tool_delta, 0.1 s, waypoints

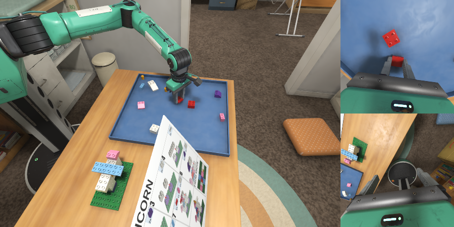R -505 297 137, 0 100 0, -87 0 -49, 110. L 22 587 581, 0 100 1, -73 0 -68, 31. Base. Camera 1398, -2 77 64, 100 3 0

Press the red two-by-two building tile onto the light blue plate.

R500500500500500500500 L502505478500500500469 B500500500
